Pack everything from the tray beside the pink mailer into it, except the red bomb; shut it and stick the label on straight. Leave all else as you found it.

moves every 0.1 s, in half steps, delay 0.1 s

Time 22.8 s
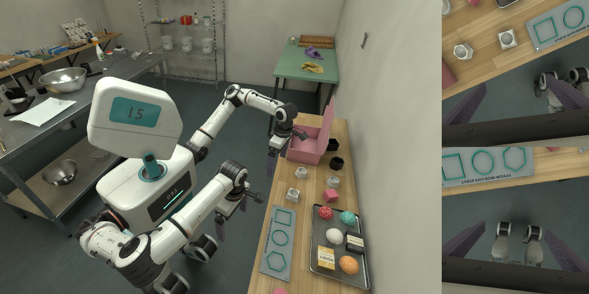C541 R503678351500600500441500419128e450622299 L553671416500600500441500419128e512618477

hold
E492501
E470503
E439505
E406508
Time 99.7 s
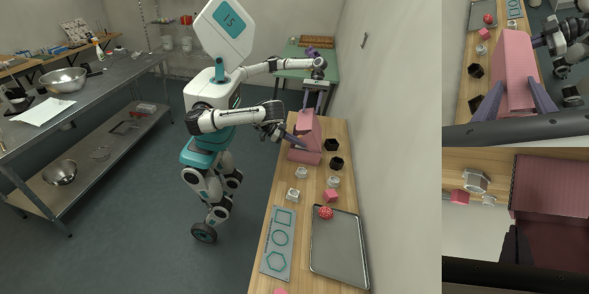C541 R603683462587533464539498592003e545611429 L615660501478576439406500535054e577626593

L522528495e508502490
hold
hold
R502500500500500500500
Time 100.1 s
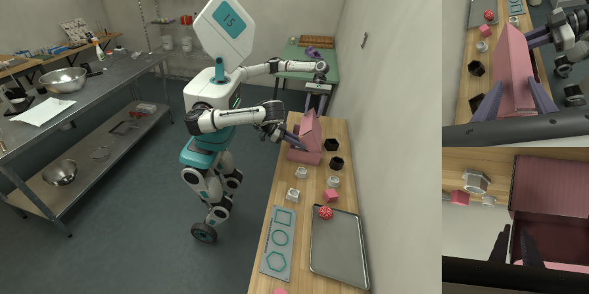C541 R603683462587534464539497592022e545611429 L618664500477576439406500535054e578627590

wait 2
R496500502
R472500509
R451498518
R443496518
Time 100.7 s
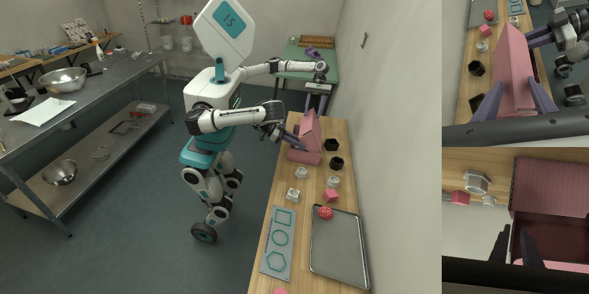C541 R598683464587534465539497592022e545612431 L618664500477576439406500535054e578627590

R448494508
R461488479e496486492
R474482451 L502506502
R482478439 L494516504495500486500
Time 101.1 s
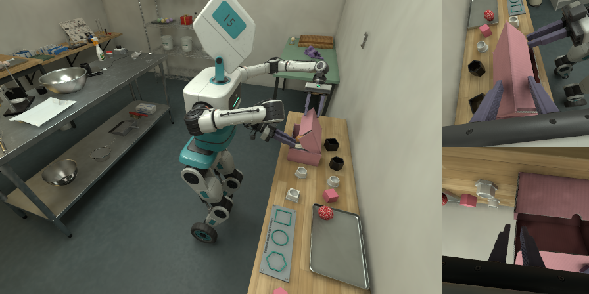C541 R588680462587534465538497592022e544609428 L618664500477576439406500535054e578627591

R486482442 L484528509491500472500
R491490468 L478534513489498466500
R498496490 L478536513489498466500
L480538511489500466500
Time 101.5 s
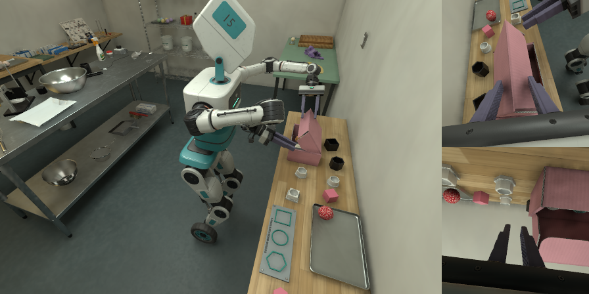C541 R585677453587534465538497592022e542606421 L614669502493574434408521533054e568630604

L482540511489500466500
L484540511491500466500
L486542509491500466500
L488540508491500468500
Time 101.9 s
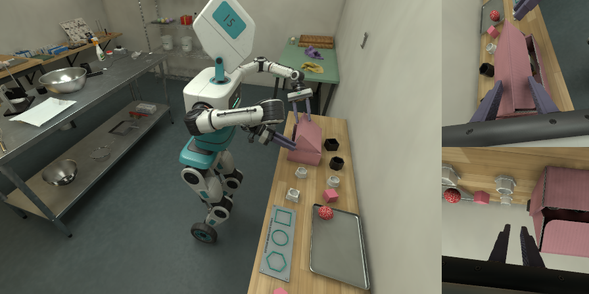C541 R585677452587534465539497592022e542606421 L610675503509569428415544531055e559631612

L490536508491500472500
L494524506495500482500
hold
hold
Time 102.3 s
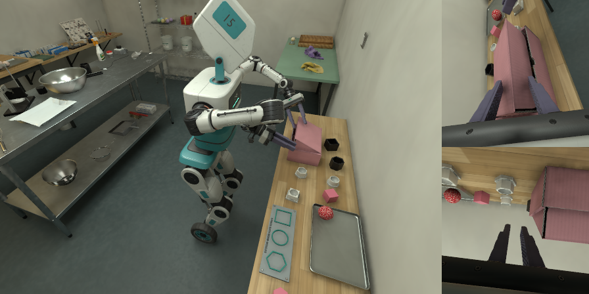C541 R585677452587534464539497592022e542606421 L607682504522560423426562527055e551632618

hold
L502506502509500520500
L498510504516500541513
L496514504518500551500e553504462
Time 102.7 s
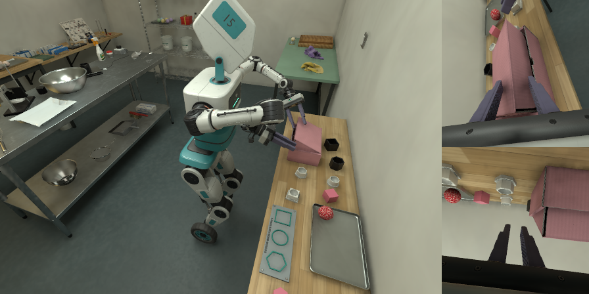C541 R585677452587534464539497592022e542606421 L607682504519563425423557529055e552632617

L492516504520500553500e556500456
L490520504522500553500
L488522502520500549500
L492524502513500536500
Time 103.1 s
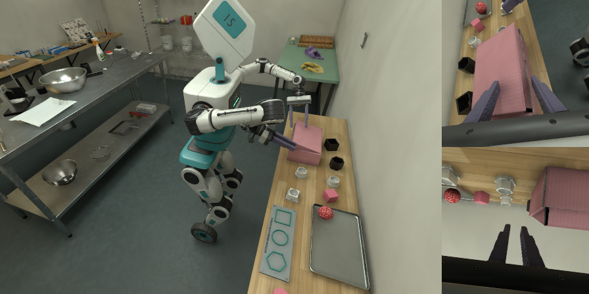C541 R586677452587534464539497592022e542606421 L605685505491575434408519534068e564633608

L494520500507500520500
L496512500
L498506500502500502500
hold
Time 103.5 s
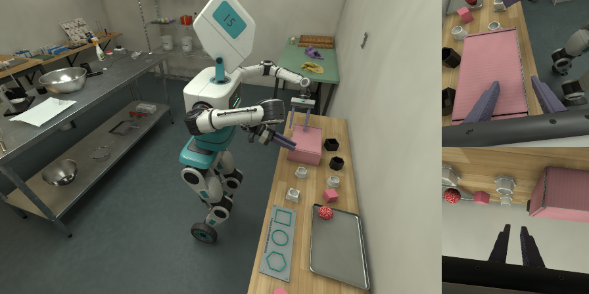C541 R586677452587534464539497592022e542606421 L604689505478576439406501535068e569634602

hold
E492498
E469490
E436480
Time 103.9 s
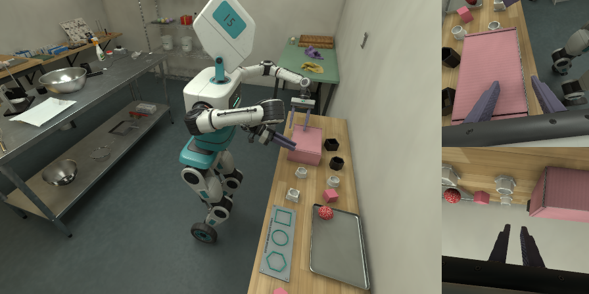C541 R586677452587534464539497592022e542606421 L604689505478577439406501535068e569634602

E404469
E383463
E380461
E393466
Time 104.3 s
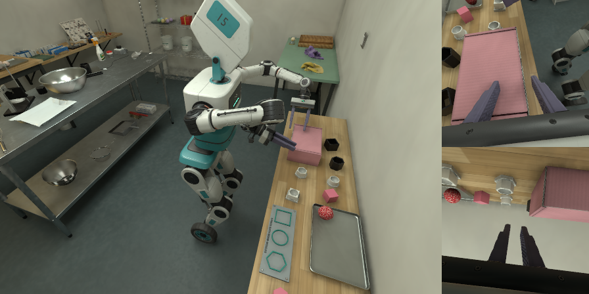C541 R586677452587534464539497592022e542606421 L604689505478577439406501535068e569634602

E423475
hold
hold
hold
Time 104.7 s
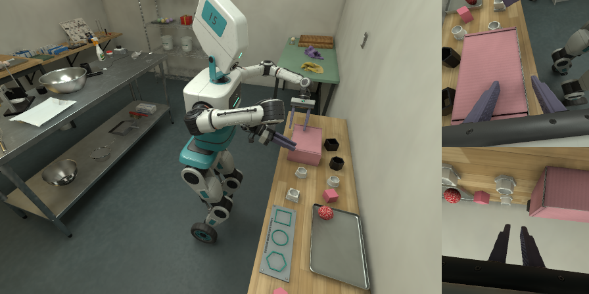C541 R586677452587534464539497592022e542606421 L604689505478577439406501535068e569634602

hold
hold
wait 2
R515490473514506503508 L499480499
R529480441530514507500 L501458493501500501460
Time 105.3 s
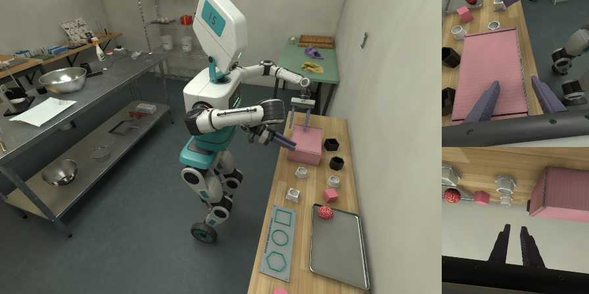C541 R586677452587534464539497592022e542606421 L604689505478577439406501535068e569634602

R538474417543518508500e433464374 L512450467501498499460
R546468406550522509500e410468366 L520458444503498500460
R550464401554524510500e397482373 L530462420503498500500e547484431
R549466400557522510500e392498387 L536462402501496499500e551480416
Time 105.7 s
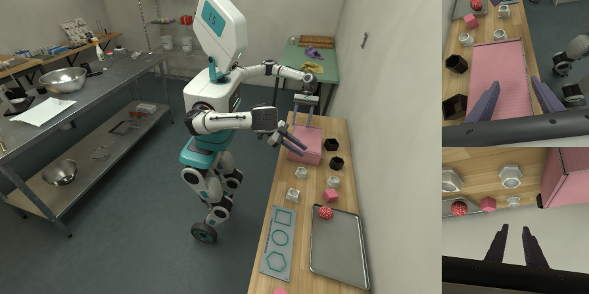C541 R594672436580550465552474581030e528599396 L606680499478577441406500534068e573632597

R542468399557516510500e388510400 L536464396503496497460e548480407
R533472399558510512500e388522414 L535464398503496497470e542480402
R521476401560500510500e385534426 L533466396503496497500e533478399
R508480405559488505500e388554437 L529470398503496497500e525476396
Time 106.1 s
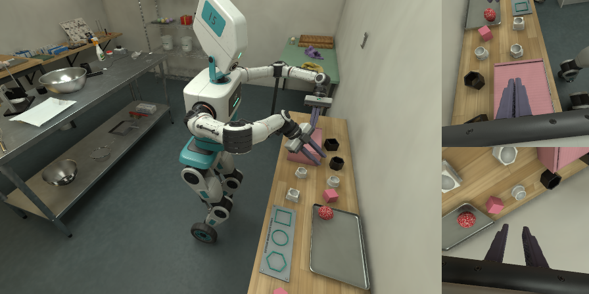C541 R604664411570570486565446553030e498603370 L615670474480579442405500532000e586626570

R493488418554480499500e401570450 L517480408503496497500e512480409
R479496432547474498500e426572467 L508490419503496497500e510486423
R473498441542470496500e444572480 L504494426503496497500e504490429
R461502434541466492500e456574485 L497498434501496499500e500490436
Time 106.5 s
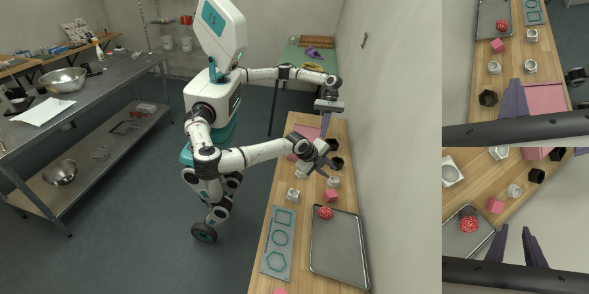C541 R601662393568569525559428537030e480618362 L618666454482581444405500530000e588623551

R446508423541466489500e466560492 L493500441501496499500
R443510412535478487500e473544499 L495502465501496499500
R447512405527494487500e476532499 L500500489
R450518399517510488500e466518498
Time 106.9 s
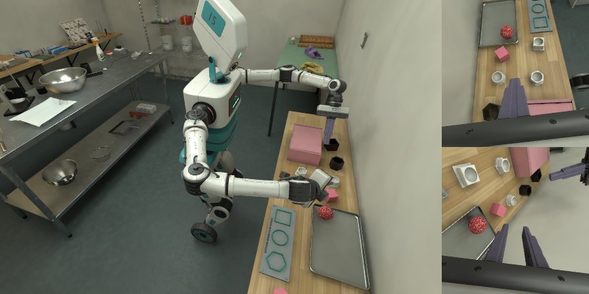C541 R590664374566552554546415525030e474629361 L617667444484582445404500527000e588621544

R451524395510522490500
R453532388504534493500
R457532383497544494500
R457534383493550496500
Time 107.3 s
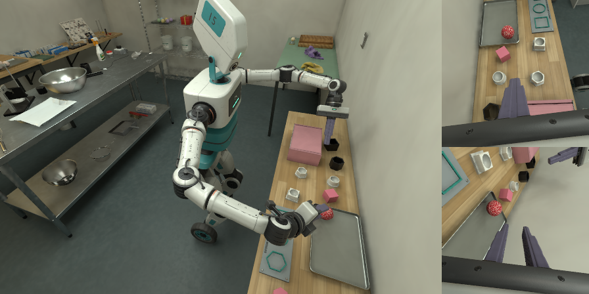C541 R580668353577544546543411512030e465631361 L618666444484582445404500527000e588622544

R454534381493554496500
R452534379493556496500
R451534381493554496500
R448534381494554497500
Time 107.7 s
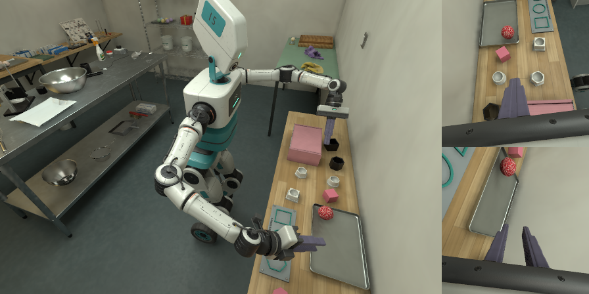C541 R570676326590542510542409499030e451629363 L617666444484582445404500527000e588622544

R448534381494554497500
R453532388494548494500
R458530399494542497500
R480526428496530499500
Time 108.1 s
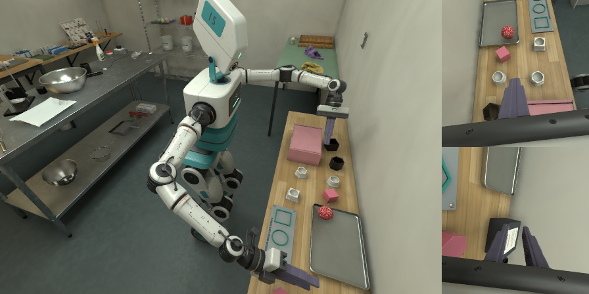C541 R559683300588539473536408487030e447629364 L617666444484582445404500527000e588622544

R506518462499514499500
R511508483
R506500494500502500500
hold
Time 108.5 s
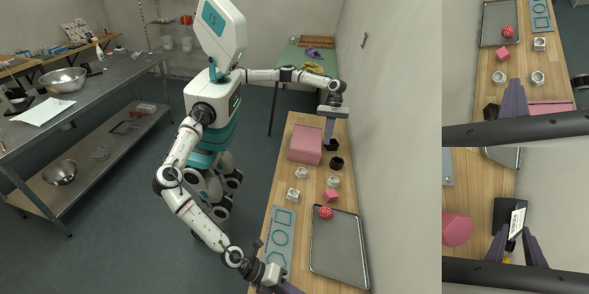C541 R557687289584538460534407484030e451631363 L618666444484582445404500527000e588622544

hold
R501500501
hold
R510504496
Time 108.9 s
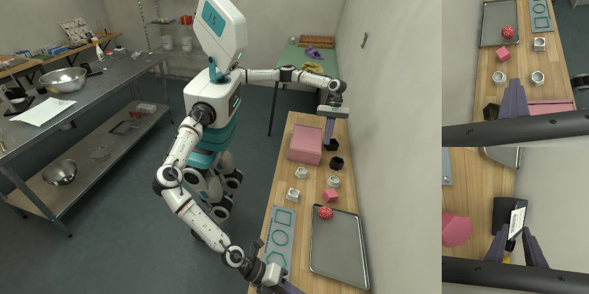C541 R557687289583538460534407483030e451631363 L618666444484582445404500527000e588622544

R525512485500498500500
R536516480500496500500
R534514482
R521510490
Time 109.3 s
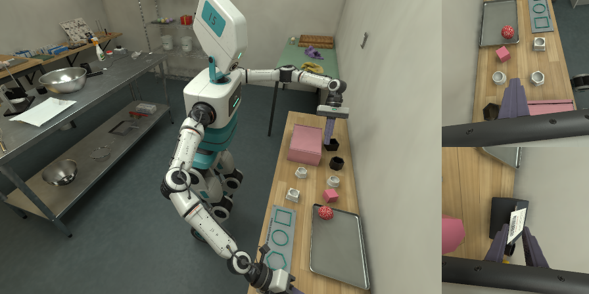C541 R564690286584538462534407484030e459635362 L618666444484582445404500527000e588622544

R510504496
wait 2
R500500500500500500470
hold
R500500500
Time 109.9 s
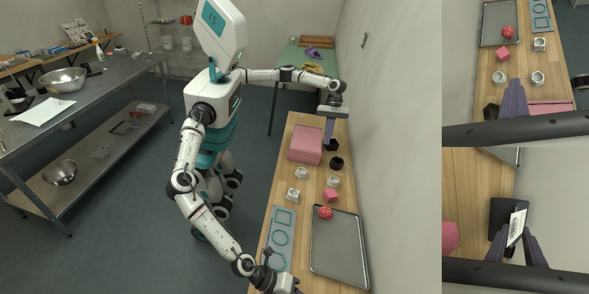C541 R565691285584538461534407484030e461636362 L617666444484582445404500527000e588622544

hold
hold
hold
hold
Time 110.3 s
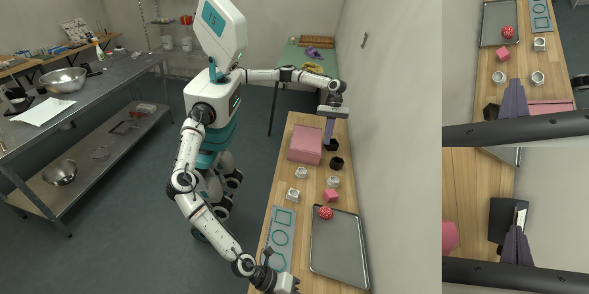C541 R565691285584537461534407484000e461636362 L618666444484582445404500527000e588622544

hold
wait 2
R497502500
hold
hold
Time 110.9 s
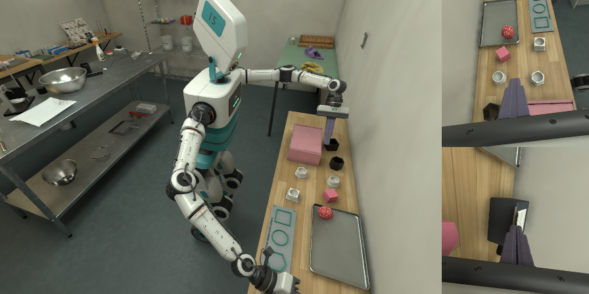C541 R565691285584537461534407484000e461636362 L618666444484582445404500527000e588622544

R492482503501500504500
R485462507503500508500
R480448509504500510500
R485444507506500511500
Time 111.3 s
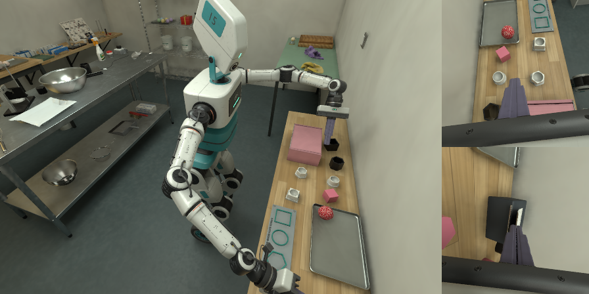C541 R563683286582542462538409483000e457630362 L617666444484582445404500527000e588622544

R489448514506498508500
R492450528504498504500
R494460561503496494500
R496472596500494483500
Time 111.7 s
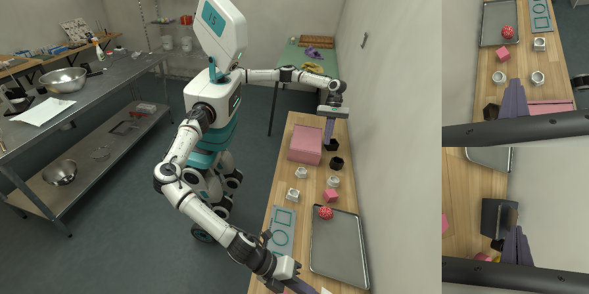C541 R561674292581546464541411481000e452627363 L617666444484582445404500527000e588622544

R500482592498494482500e437522522 Le501500501
R503490561498496487500
R506494539500496492500
R505500535500496494500
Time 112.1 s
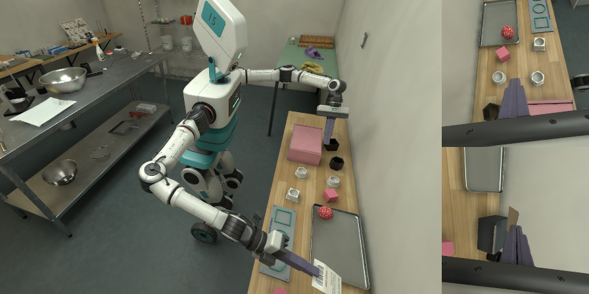C541 R561671308587536466532407483000e439630367 L617666444484582445404500527000e588622544

R505498535498498493500
R503498534498498493500
R503496534498498493500
R503496534498498493500e496478501 Le499500499
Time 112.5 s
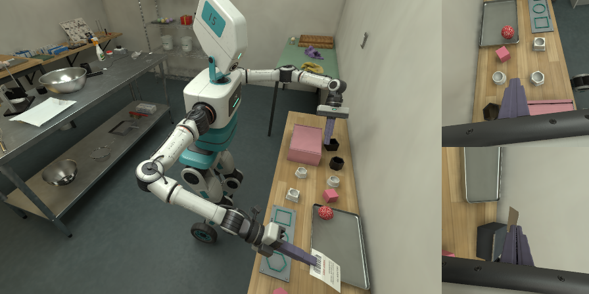C541 R562671315589531468527405484000e436630368 L618666444484582445404500527000e588622544

R505496527499498496500e501466499 Le499500499
R507500521499498499500e510468496 Le499500499
R510502518499500499500e513474496 Le499500499
R509504517499502499500
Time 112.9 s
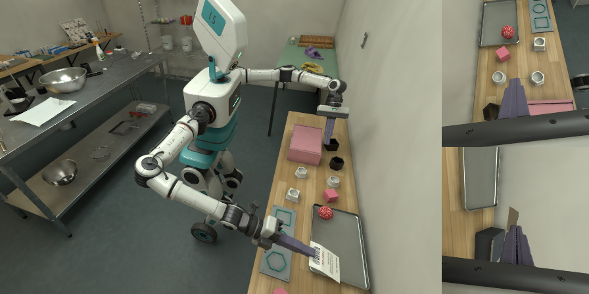C541 R563670321591528468524404486000e437623368 L617666444484582445404500527000e588622544

R506502517499502499500
R506498514497500497500
R506500514
R507500515499500499500
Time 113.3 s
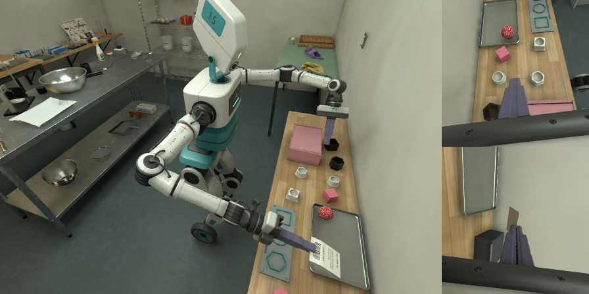C541 R565670324591526467523404487000e438622368 L617666444484582445404500527000e588622544

R507500515499502499500
R506502517499502499500
R506500514497500497500
R506500514
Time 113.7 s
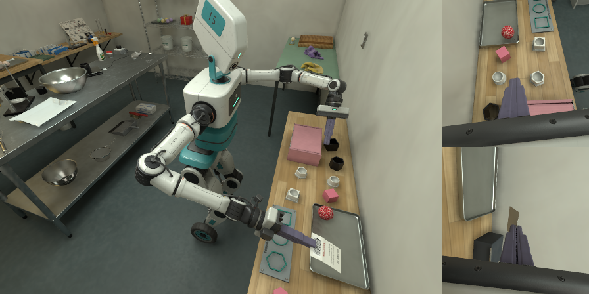C541 R566670328591525466522403488000e438622367 L618666444484582445404500527000e588622544

R507500515499500499500
R507500515499502499500
R507500518499502499500
R529498542491504497500
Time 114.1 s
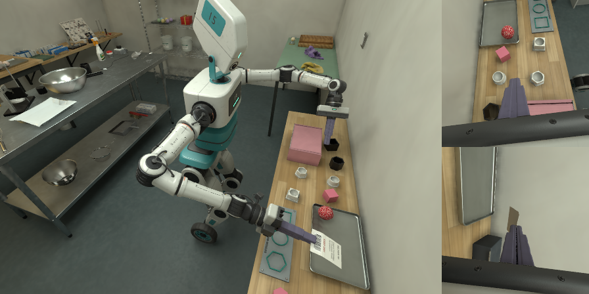C541 R568670331591523465520403489000e439622367 L618666444484582445404500527000e588622544

R558500572484510496500
R572506589482516499500
R575506592480520503500e596594484
R568504596485520505500e606598494
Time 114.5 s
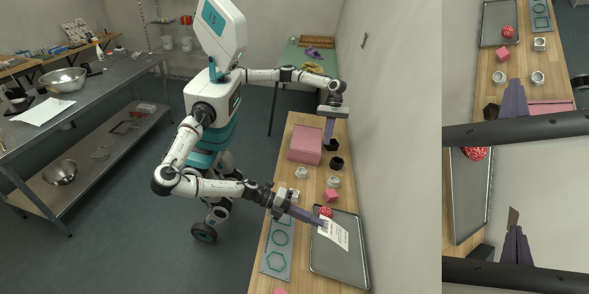C541 R580670347588517455519402499000e449631363 L618666444484582445404500527000e588622544

R556502604490518504500
R545492612492516503500
R531494618497514503500
R516490621504512501500
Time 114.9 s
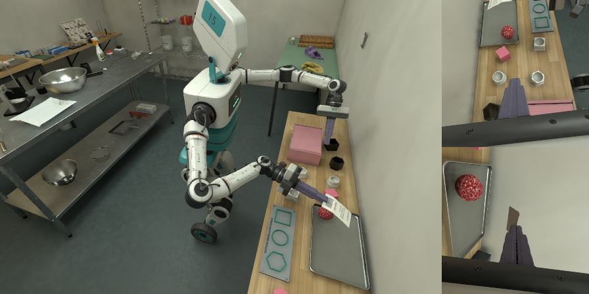C541 R592670375580517442522403502000e480655367 L618666444484582445404500527000e588622544

R507490623508510500500
R501490623510510501500e606548566
R498490623511510500500e608540579
R497490619511508500500e601534586
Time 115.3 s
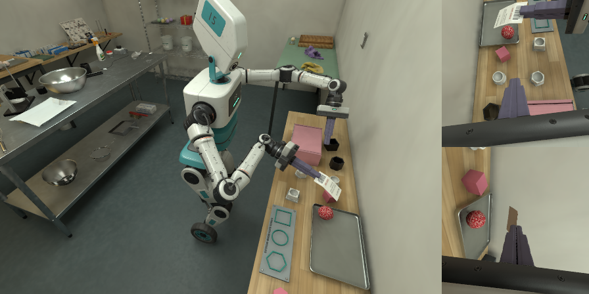C541 R593668399575521438523403495000e498664377 L617666444484582445404500527000e588622544

R495490609510508501500e584538595
R496490610510508501500e551580635
R495490617511508500500e519606679
R492492612511508500500e502584682
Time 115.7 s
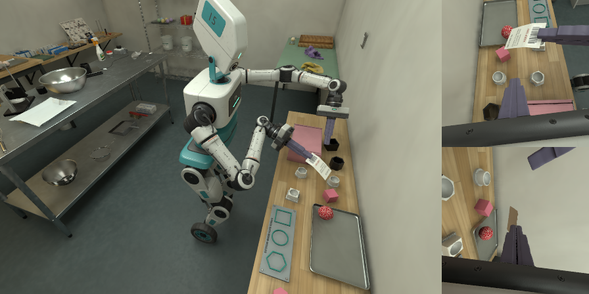C541 R592666424571527436523404485000e515676401 L618666444484582445404500527000e588622544

R496492593508506500500e500544647
R498494565504504499500e500518598
R499496533501502499500e499506544
hold
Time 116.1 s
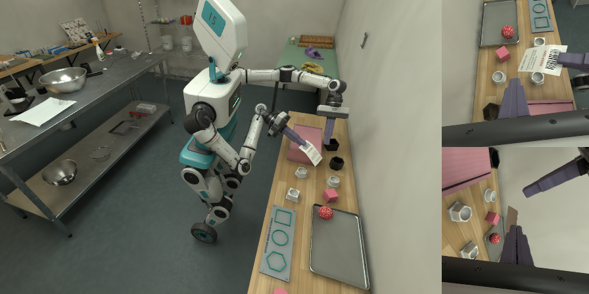C541 R591665442568531434523405479000e516688433 L618667444484582445404500527000e588622544

hold
hold
hold
hold
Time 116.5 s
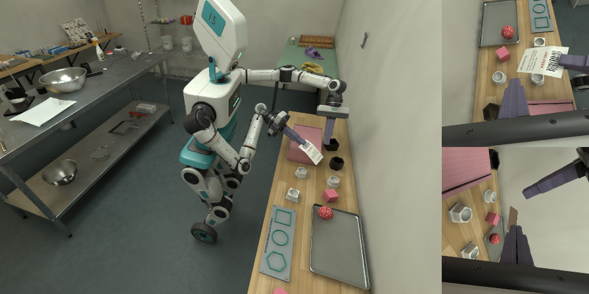C541 R591664443569531434522405479000e516688434 L617666444484582445404500527000e588622544

hold
hold
B500500503
R501500499 B500500513
B500500528
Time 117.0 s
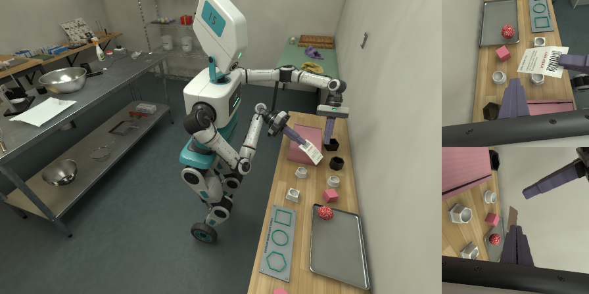C541 R592664443569531435522405479000e516688434 L618666445485582445404500526000e588622544

R501500504 L500500503 B500500543
L501500504 B500500555
B500500563
B500500567
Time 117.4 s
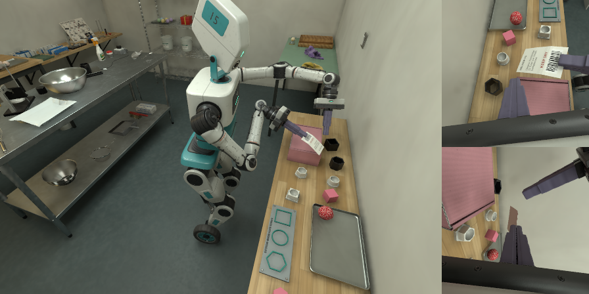C541 R600665464579531447526405483000e527688442 L625667470494582443400500510000e578622563

B500500565
B500500559
B500500549
B500500536
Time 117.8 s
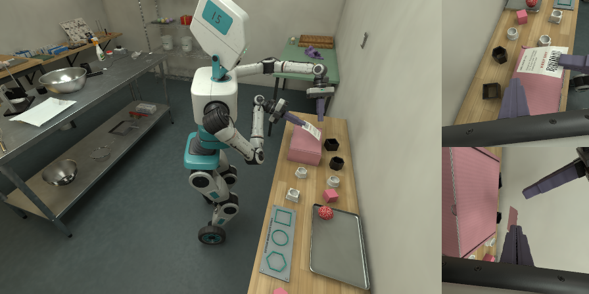C541 R604664487587531462528405488000e537688452 L628666497505582443400500491000e565622580

B500500520
R501500497 L501500497
L500500496
hold
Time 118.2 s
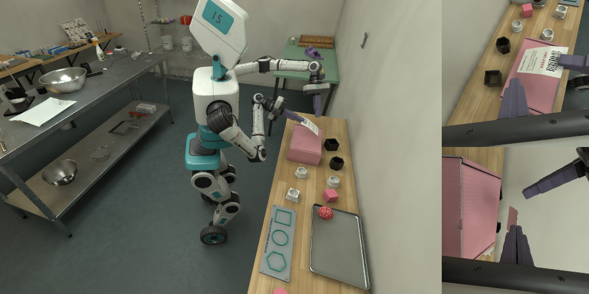C541 R605664491589531466529405489000e538688454 L628666502507582443401500488000e562622583

hold
hold
R502526499e471520499
R503552501e443538499 L498502496
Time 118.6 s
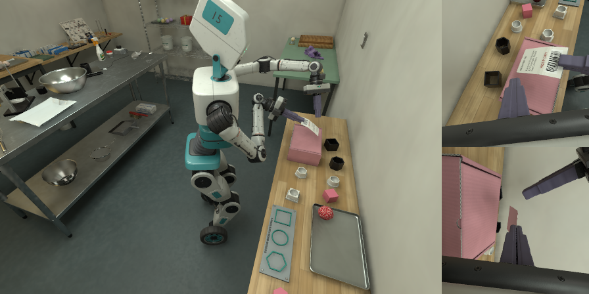C541 R605667491589531465529405489000e536690454 L628666502507582443401500488000e562622583

R501554502e441536499 L494518476
R501546502e447528499 L488536453
R502542499e454522498 L483552431
R500540500e466516493 L479560422
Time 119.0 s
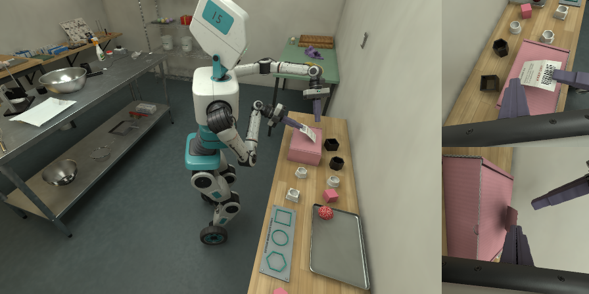C541 R605677491589531466529405489000e526695454 L626672495507582443401500488000e563623581

R500538500 L483558435
R500536500 L490550456
R500522500 L495544478
L498538494
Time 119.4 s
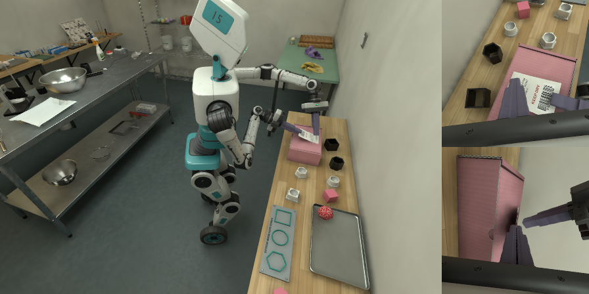C541 R605685491589531465529405489000e521698452 L623684482507582443401500488000e565629573

L500528500
R500500500500498500516 L501518502
L500510500
hold
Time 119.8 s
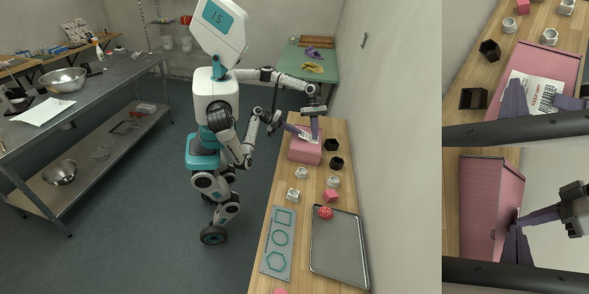C541 R605685491589531466529405489000e521698451 L623689482507582443401500488000e564633573

hold
hold
hold
hold
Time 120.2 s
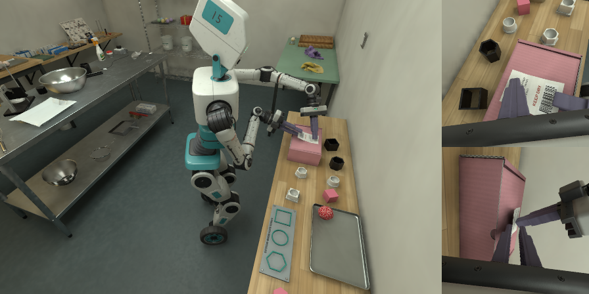C541 R605685491589531466529405489016e521698451 L623689482507582443401500488000e564633573

hold
R489496505 L500508500
R476494510e483504516
R472494510e488502512
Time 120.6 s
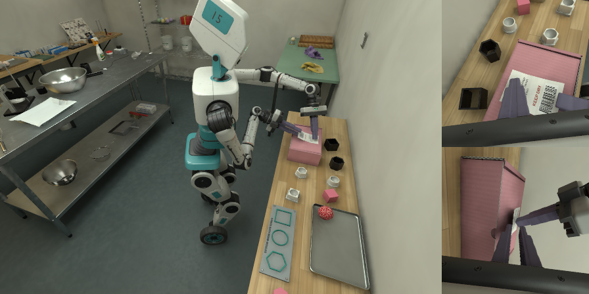C541 R603684492589530466529405489016e520698452 L623689482507582443401500488000e564633573

R471492504e497500503
R470480487
R470470467501502502540
R474456444501502502540 L498500501
